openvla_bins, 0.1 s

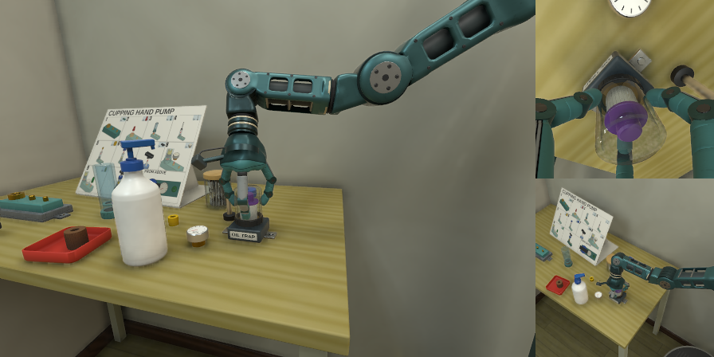R -44 56 549, 3 90 44, 3 -44 90, 55, tips 0 -36 152, 30 17 152, -32 18 152. Base. Camera 261, -2 -97 -24

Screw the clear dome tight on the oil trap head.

128 128 128 129 167 138 69 128 128 128 128 128 128 128 128 128 128 128 128
